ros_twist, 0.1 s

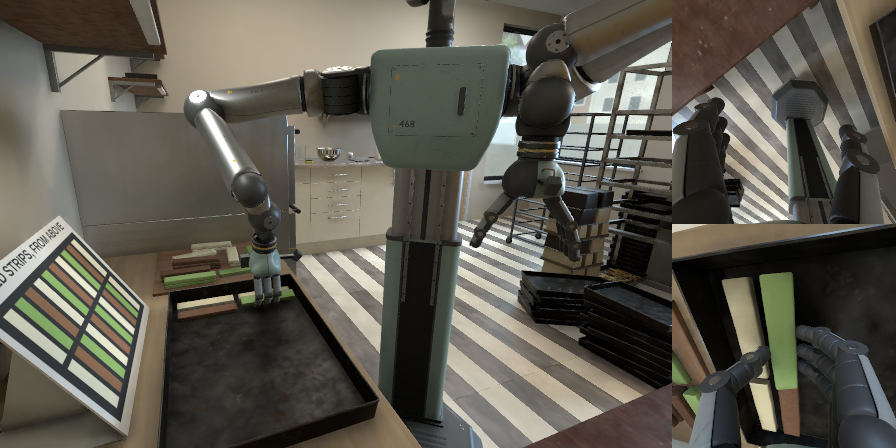R 247 -388 34, -17 -13 -98, 77 61 -21, 28, tips 0 -24 144, 23 22 147, 0 22 146, -23 22 146. L 360 174 276, 0 0 -100, 0 -100 0, 126, tips 0 76 145, 23 -74 147, 0 -74 147, -23 -74 147. Base. Camera 1014 14 472, -93 -25 -27, -27 96 2

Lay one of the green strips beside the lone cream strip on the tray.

right_twist: {linear: {x: 0.004, y: 0.002, z: -0.019}, angular: {x: 0.00, y: 0.00, z: 0.00}}
right_gripper: {position: 0.030}
right_thumb: {thumb_x: 0.000, thumb_y: -0.010, thumb_z: 0.000}
right_index: {index_x: 0.000, index_y: 0.010, index_z: 0.000}
right_middle: {middle_x: 0.000, middle_y: 0.010, middle_z: 0.000}
right_ring: {ring_x: 0.000, ring_y: 0.010, ring_z: 0.000}
left_twist: {linear: {x: 0.000, y: 0.000, z: 0.000}, angular: {x: 0.00, y: 0.00, z: 0.00}}
left_gripper: {position: 0.126}
left_thumb: {thumb_x: 0.000, thumb_y: 0.000, thumb_z: 0.000}
left_index: {index_x: 0.000, index_y: 0.000, index_z: 0.000}
left_middle: {middle_x: 0.000, middle_y: 0.000, middle_z: 0.000}
left_ring: {ring_x: 0.000, ring_y: 0.000, ring_z: 0.000}
cmd_vel: {linear: {x: 0.000, y: 0.000}, angular: {z: 0.00}}
